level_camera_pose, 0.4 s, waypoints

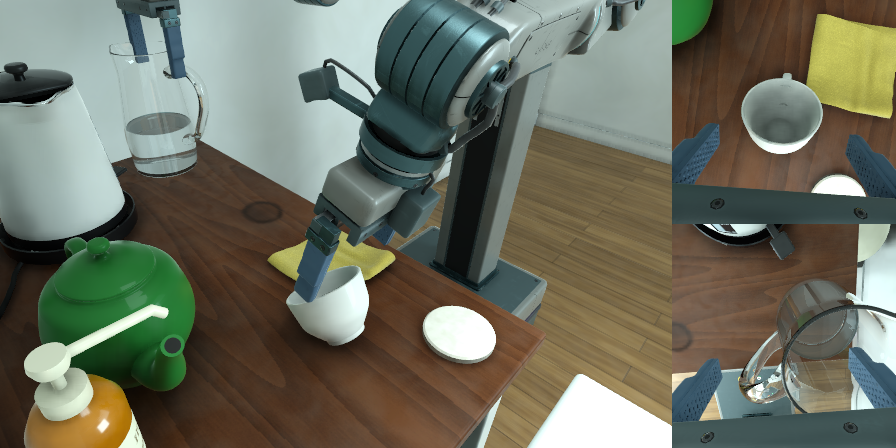R -278 194 740, 0 100 0, -71 0 71, 110. L 16 277 352, -26 95 19, 64 3 77, 110. Camera 392, 1 56 83, 100 -1 0
R430549435500600500429500571110 L504569338474595519564503577110

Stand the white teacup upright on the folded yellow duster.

L498589341473594519564503577110
